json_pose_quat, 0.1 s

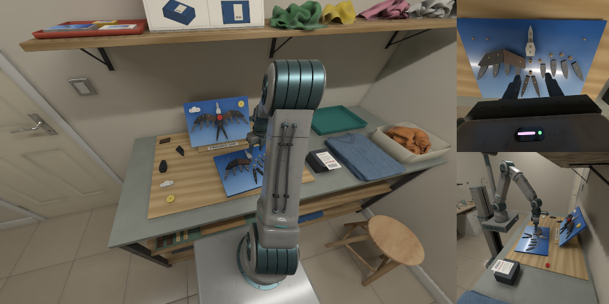R 499 -148 963, 1 1 -100, 17 -98 0, 51. Base. Head -14 47. Camera 0 130 1543, 66 -17 -73, -25 -97 0
{"arm": {"position": [0.499, -0.148, 0.963], "rotation": [0.002, -0.996, -0.087, -0.003], "gripper": 0.051}, "base": [0.000, 0.000, 0.000], "head": [-0.253, 0.821]}

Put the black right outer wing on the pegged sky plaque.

{"arm": {"position": [0.527, -0.093, 0.982], "rotation": [0.004, -0.994, -0.109, 0.001]}, "head": [-0.252, 0.822]}
